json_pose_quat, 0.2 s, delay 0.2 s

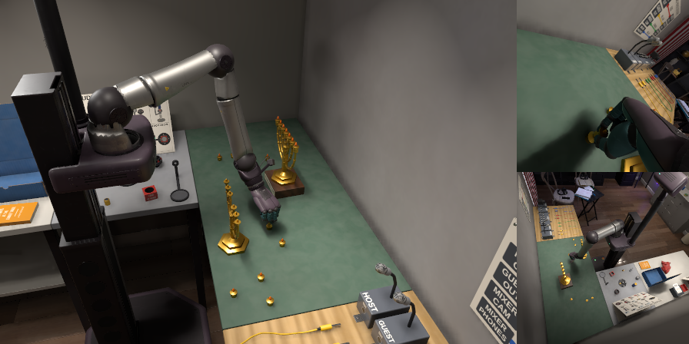R 514 -3 47, 0 0 -100, 50 -87 0, 0, tips 15 34 124, 16 53 125, 6 43 72, -10 40 64, -21 39 57. Base. Camera 205 -1036 1024, 20 79 -58, 97 -24 0
{"arm": {"position": [0.514, -0.003, 0.047], "rotation": [0.001, -0.967, -0.256, -0.002], "gripper": 0.000, "thumb": [0.015, 0.034, 0.124], "index": [0.016, 0.053, 0.125], "middle": [0.006, 0.043, 0.072], "ring": [-0.010, 0.040, 0.064], "little": [-0.021, 0.039, 0.057]}, "base": [0.000, 0.000, 0.000]}

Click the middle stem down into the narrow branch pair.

{"arm": {"position": [0.514, -0.003, 0.068], "thumb": [0.017, 0.052, 0.118], "index": [0.019, 0.037, 0.119], "middle": [0.007, 0.043, 0.067], "ring": [-0.010, 0.040, 0.059], "little": [-0.020, 0.040, 0.054]}}
